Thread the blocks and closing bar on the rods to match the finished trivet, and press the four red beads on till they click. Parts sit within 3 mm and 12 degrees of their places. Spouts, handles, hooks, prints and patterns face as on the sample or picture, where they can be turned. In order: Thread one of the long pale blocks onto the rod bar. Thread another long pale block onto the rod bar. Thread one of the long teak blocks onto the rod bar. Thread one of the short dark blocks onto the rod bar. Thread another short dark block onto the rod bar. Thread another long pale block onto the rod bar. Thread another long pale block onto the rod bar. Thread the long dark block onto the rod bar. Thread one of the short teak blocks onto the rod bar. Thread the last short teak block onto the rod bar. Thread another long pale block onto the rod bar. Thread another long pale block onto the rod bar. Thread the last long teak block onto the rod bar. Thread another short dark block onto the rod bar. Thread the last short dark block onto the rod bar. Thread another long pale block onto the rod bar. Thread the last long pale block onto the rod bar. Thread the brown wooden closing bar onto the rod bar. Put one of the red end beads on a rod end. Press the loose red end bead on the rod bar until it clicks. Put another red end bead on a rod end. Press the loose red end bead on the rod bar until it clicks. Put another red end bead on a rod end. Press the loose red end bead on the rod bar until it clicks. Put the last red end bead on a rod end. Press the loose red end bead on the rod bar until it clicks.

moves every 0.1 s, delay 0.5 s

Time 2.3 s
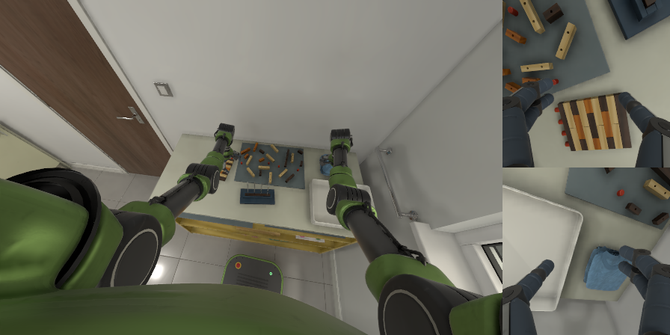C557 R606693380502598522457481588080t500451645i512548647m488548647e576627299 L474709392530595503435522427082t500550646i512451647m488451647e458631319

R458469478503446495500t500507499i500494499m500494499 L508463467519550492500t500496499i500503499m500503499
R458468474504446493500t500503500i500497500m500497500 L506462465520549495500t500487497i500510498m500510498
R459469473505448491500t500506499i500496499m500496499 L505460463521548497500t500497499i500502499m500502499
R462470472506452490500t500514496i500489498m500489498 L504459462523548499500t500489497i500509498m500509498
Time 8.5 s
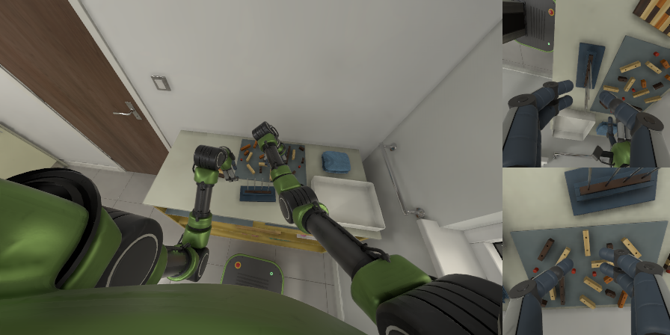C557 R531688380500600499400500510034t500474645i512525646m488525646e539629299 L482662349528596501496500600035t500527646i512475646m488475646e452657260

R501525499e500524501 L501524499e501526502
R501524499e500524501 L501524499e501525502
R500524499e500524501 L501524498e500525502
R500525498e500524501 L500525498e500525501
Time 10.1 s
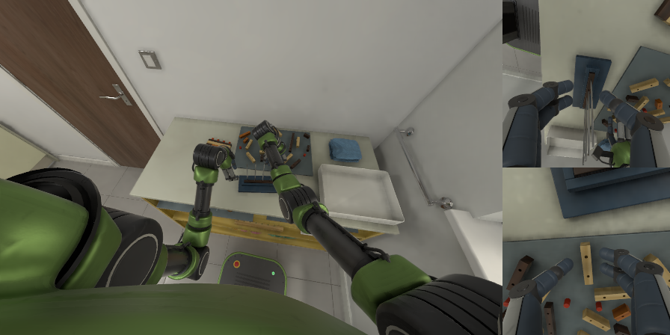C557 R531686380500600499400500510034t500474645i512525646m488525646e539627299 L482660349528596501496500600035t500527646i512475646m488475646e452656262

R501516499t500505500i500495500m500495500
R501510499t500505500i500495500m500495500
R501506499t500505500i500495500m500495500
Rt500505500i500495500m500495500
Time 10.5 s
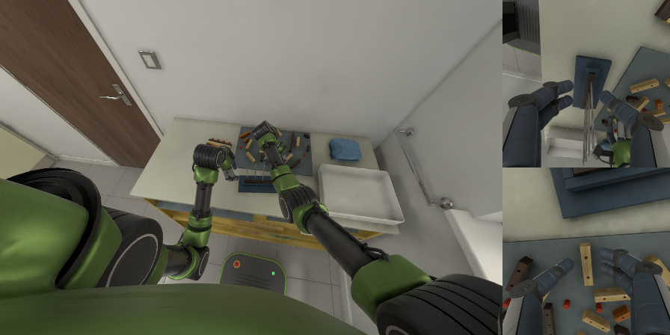C557 R531688380500600500400500510028t500477645i512522647m488522647e539627299 L482661349528596501496500600035t500527646i512475646m488475646e452656262

Rt500505500i500495500m500495500
Rt500500501i500495500m500495500
Rt500502499i500498499m500498499
Rt500505497i500498498m500498498
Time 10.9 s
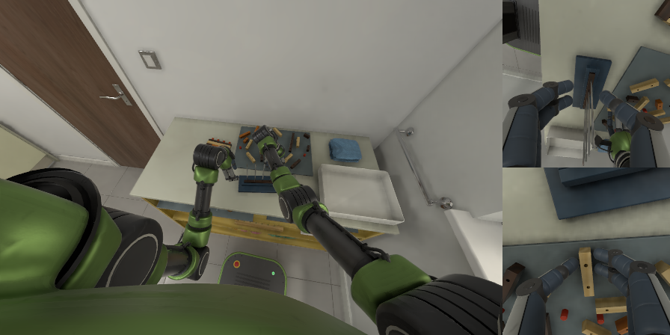C557 R531693380500600500400500510017t500483645i512517647m488517647e539627299 L482661349528596501496500600035t500527646i512475646m488475646e452656262

hold
Rt500506498i500496499m500496499
R500497499i500495499m500495499
R500488498
R500476498500498500500
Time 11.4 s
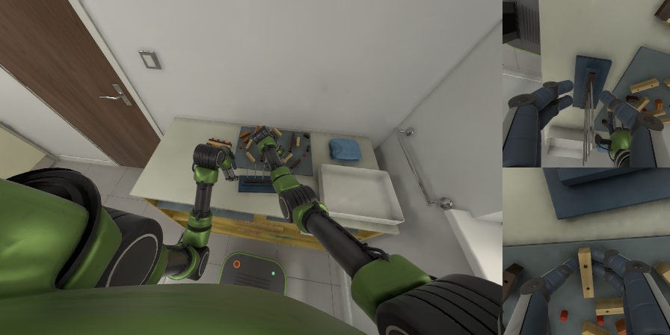C557 R531693380500600500400500510012t500485645i512514647m488514647e539627299 L482661349528596501496500600035t500527646i512475646m488475646e452656262

R501460499500490500500
R501449499500479500500
R502446497500465500500
R501447493499454500500
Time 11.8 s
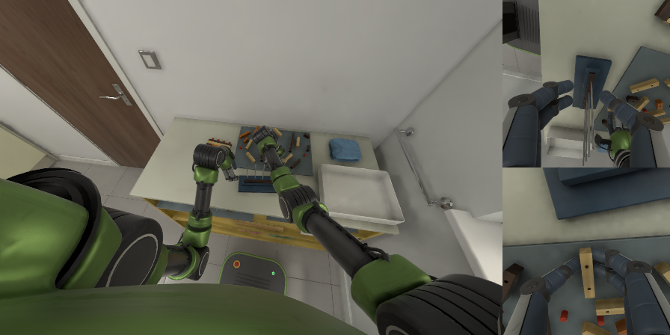C557 R531692380500600500400500510011t500486645i512514647m488514647e539627299 L482661349528596501496500600035t500527646i512475646m488475646e452656261

R499447485499448500500
R497445477500446500500
R495446468501446500500
R494449462501446500500
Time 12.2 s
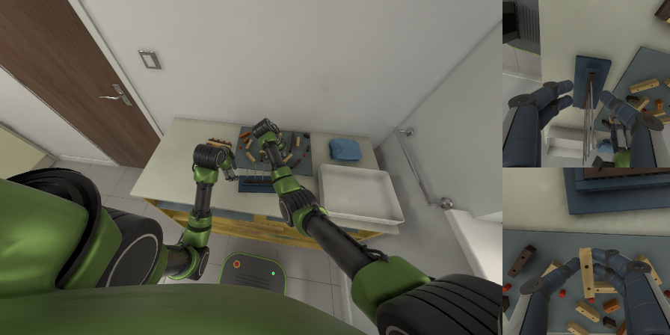C557 R531676380499600500401500487011t500486645i512514647m488514647e539631296 L482661349528596501496500600035t500527646i512475646m488475646e452656261

R493458460500446499500
R493469461500448499500
R494482467500457499500
R495492474500469500500
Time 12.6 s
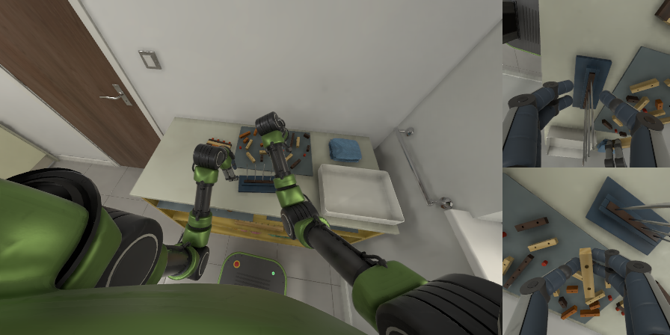C557 R530657374499600500429499430011t500486645i512514647m488514647e541638287 L482661349528596501496500600035t500527646i512475646m488475646e452656262

R497498484500482500500
hold
hold
hold
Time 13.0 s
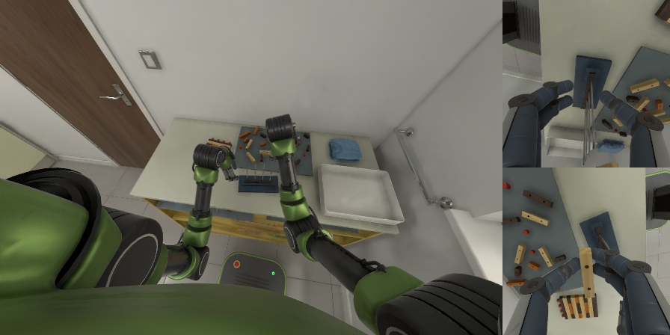C557 R527645361501600500483500401011t500486645i512514647m488514647e544644279 L482661350528596501496500600035t500527646i512475646m488475646e452656262

hold
R500500497499500501500
R499500495498500501500
R498501494
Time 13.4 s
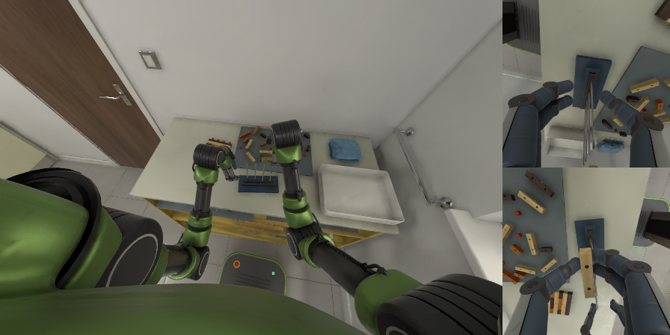C557 R526645357501600501499501400011t500486645i512514647m488514647e545645276 L482661350528596501496500600035t500527646i512475646m488475646e452656262

R497501494498500501500
R497501494
R497500495498500501500
R498501496
R499502497
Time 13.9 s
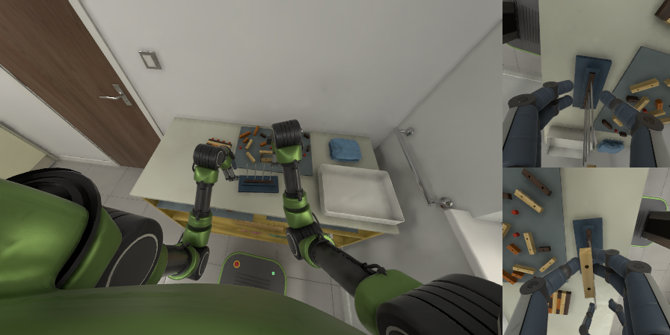C557 R526645356500600499499499400011t500486645i512514647m488514647e545645276 L482661350528596501496500600035t500527646i512475646m488475646e452656262

R500503498
R501503499
R501503499
R501504499
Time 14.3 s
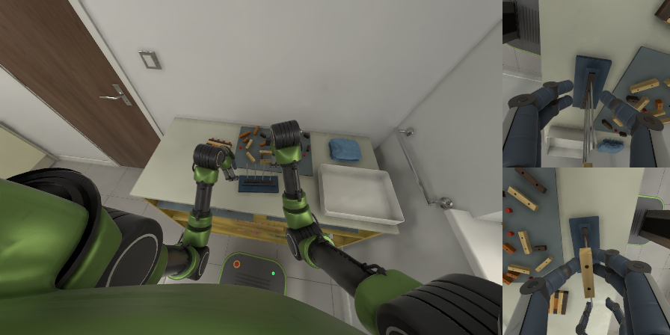C557 R525645354499600497499497400011t500486645i512514647m488514647e545646276 L482661350528596501496500600035t500527646i512475646m488475646e452656262

R500505498
R500504498
R500503499
hold
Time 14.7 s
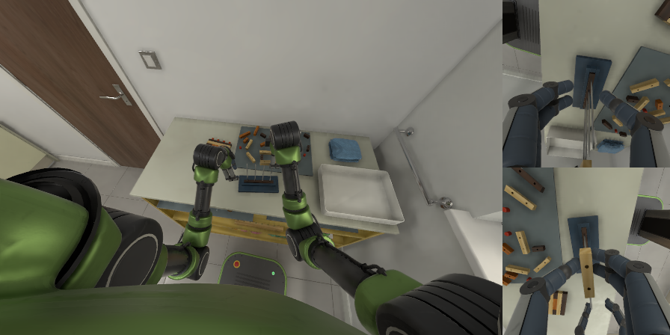C557 R525647354499600496499496400011t500486645i512514647m488514647e545646276 L482661350528596501496500600035t500527646i512475646m488475646e452656262

hold
hold
R501508498500500504500
R502518498500500510500
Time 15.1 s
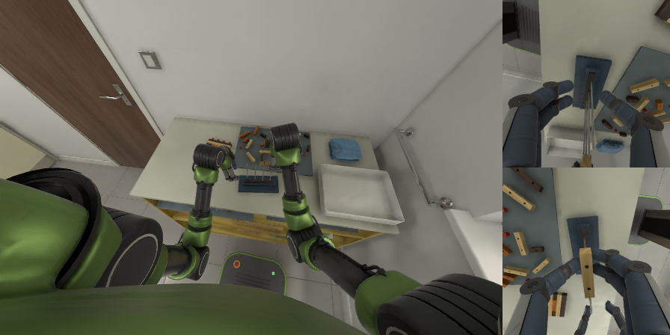C557 R525648354499600496499496400011t500486645i512514647m488514647e546646275 L482661350528596501496500600035t500527646i512475646m488475646e452656262

R504529498501500517500
R505534499501500522500
R505537498501500525500
R504537499501500526500
R504538499501500525500
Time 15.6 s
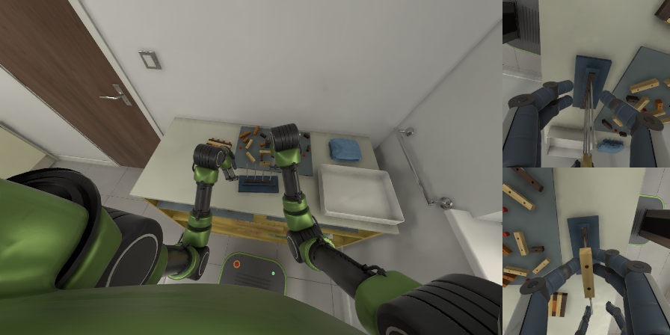C557 R525650354496600496499496400011t500486645i512514647m488514647e547647273 L482661350528596501496500600035t500527646i512475646m488475646e452656262

R503539499501500521500
R502541498
R501540498500500504500
R499536499500500496500
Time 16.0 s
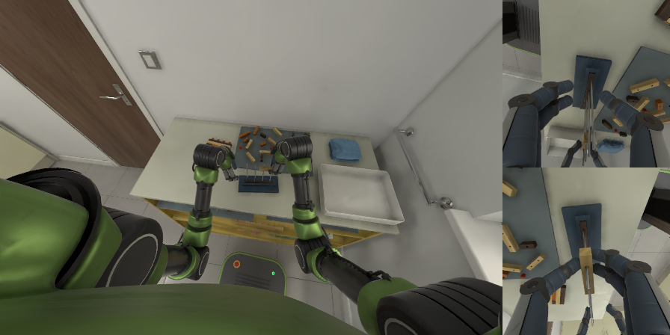C557 R525662354470595496501496400011t500486645i512514647m488514647e555652263 L482661350528596501496500600035t500527646i512475646m488475646e452656262

R499528499500500491500t500504499m500495498
R499517499
hold
R500501499501500498500 L500499499
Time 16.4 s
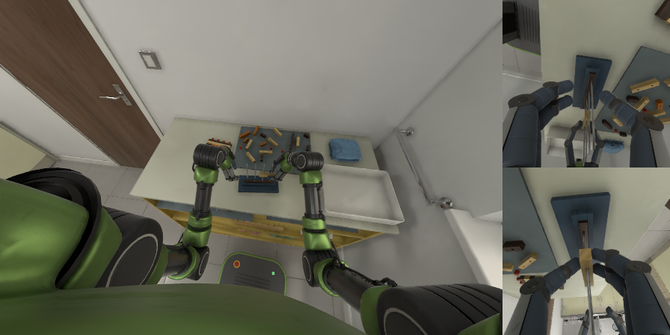C557 R526676354450586497501497400011t500486645i512514647m488514647e558654256 L482661350528596501496500600035t500527646i512475646m488475646e452656262

hold
hold
Rt500504499i500497499m500497499
Rt500501500i500499500m500499500
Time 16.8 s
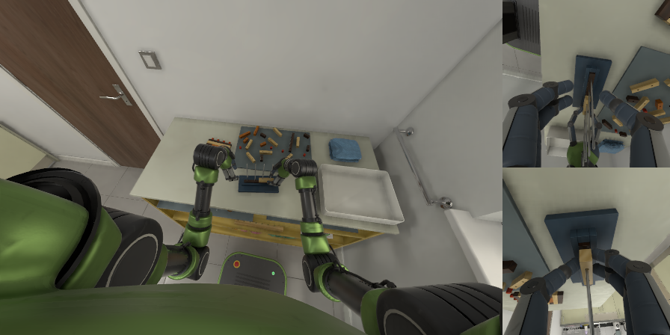C557 R526686354457590496501496400012t500485645i512514647m488514646e557654254 L482661350528596501496500600035t500527646i512475646m488475646e452656262

Rt500499500i500501500m500501500
Rt500498500i500502500m500502500
Rt500497500i500503500m500504500
Rt500496500i500505500m500505500
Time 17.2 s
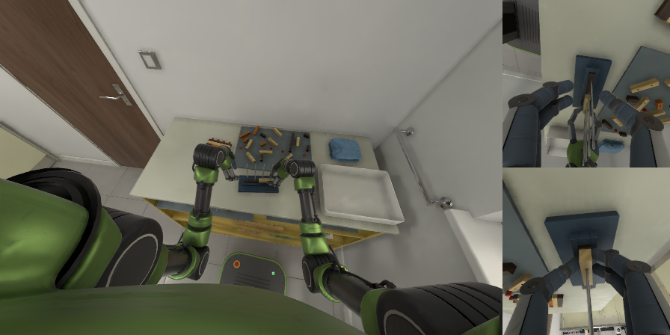C557 R526686354458591497501497400012t500485645i512514647m488514646e557654254 L482661350528596501496500600035t500527646i512475646m488475646e452656262

Rt500491500i500510500m500509500
Ri500508500m500508500
hold
hold
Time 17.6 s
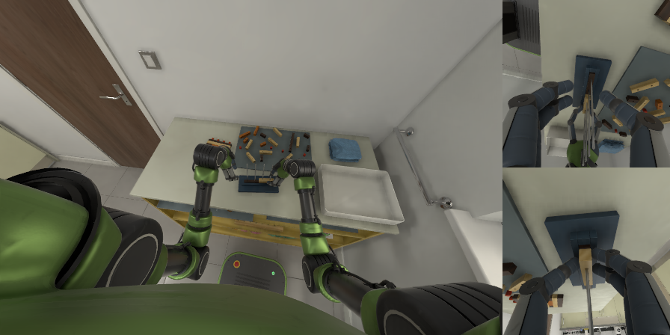C557 R526686354458591497501497400015t500483646i512516647m488515647e557654254 L482661350528596501496500600035t500527646i512475646m488475646e452656262

hold
hold
R500498499 L500500500500499500500
R500490499 L501503509500495500500
